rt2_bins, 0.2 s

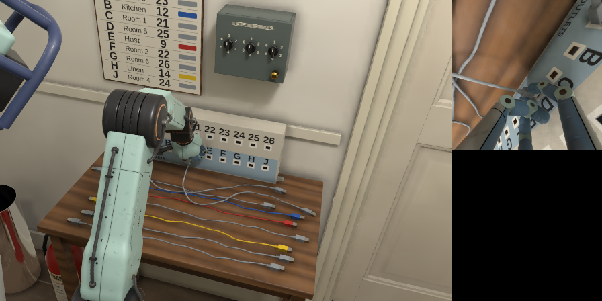R 607 38 64, 50 0 -87, 87 3 50, 18, tips 0 26 109, 13 3 142, -13 3 143. Base. Camera -409 -289 843, 80 17 -57, 24 -97 6

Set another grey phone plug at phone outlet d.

0 133 128 128 128 128 128 249 128 128 128 128 128 128 128 128 128 128 128 128
